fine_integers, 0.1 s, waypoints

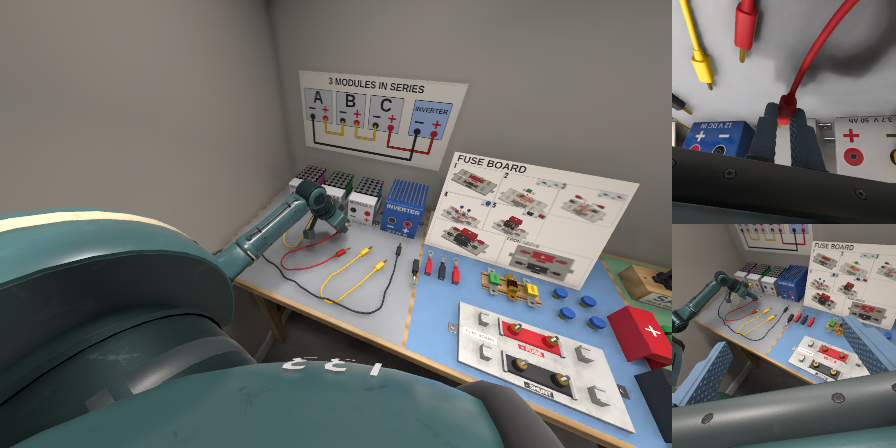R 269 -326 480, 59 70 -40, 76 -65 -2, 110. L 548 320 60, 49 -15 -86, 29 96 0, 14. Base. Head 34 43. Camera 98 46 566, 61 40 -68, 55 -83 0
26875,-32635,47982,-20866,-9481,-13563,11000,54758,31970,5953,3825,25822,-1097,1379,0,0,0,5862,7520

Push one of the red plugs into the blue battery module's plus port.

26856,-32626,47995,-20863,-9485,-13565,11000,56202,30199,6453,1558,26023,-475,0,13,6,-5,5808,7509
